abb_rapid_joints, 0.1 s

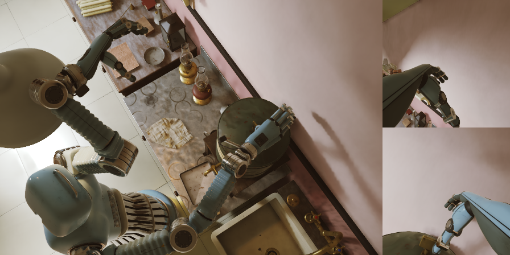R joints 88 20 -54 46 48 -25 44, 777 116 707, 37 44 -82, 83 24 50, 108, tips 17 22 126, 25 155 127, 7 155 127, -11 156 122, -28 156 103. L joints 133 7 46 85 -75 -107 13, 389 291 1104, 69 -24 -68, -47 -86 -18, 108, tips 16 -23 126, 25 -155 127, 6 -155 127, -11 -156 122, -28 -156 103. Torso joints 754. Camera 441 -186 1851, 4 30 -95, 96 -29 -5
T_ROB_R: MoveAbsJ [87.5,20.0,-53.8,45.7,47.7,-25.3,44.1], vmax, fine, tool0;
T_ROB_R: g_MoveTo 108.0;
T_ROB_R: Set_thumb [16.8,21.5,126.1];
T_ROB_R: Set_index [24.9,155.2,127.3];
T_ROB_R: Set_middle [6.5,155.1,127.3];
T_ROB_R: Set_ring [-11.4,155.8,122.4];
T_ROB_R: Set_little [-28.0,155.9,103.0];
T_ROB_L: MoveAbsJ [132.6,7.1,46.0,85.0,-74.6,-107.3,12.6], vmax, fine, tool0;
T_ROB_L: g_MoveTo 108.0;
T_ROB_L: Set_thumb [16.1,-22.8,126.3];
T_ROB_L: Set_index [24.9,-155.2,127.3];
T_ROB_L: Set_middle [6.5,-155.2,127.3];
T_ROB_L: Set_ring [-11.4,-155.9,122.4];
T_ROB_L: Set_little [-28.0,-155.8,103.1];
Set_torso [754.4];

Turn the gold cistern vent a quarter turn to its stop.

T_ROB_R: MoveAbsJ [89.2,16.6,-54.4,38.1,51.5,-20.5,39.6], vmax, fine, tool0;
T_ROB_R: Set_thumb [16.1,22.8,126.3];
T_ROB_R: Set_middle [6.6,155.1,127.3];
T_ROB_L: MoveAbsJ [132.2,7.3,46.3,84.7,-74.3,-106.9,12.8], vmax, fine, tool0;
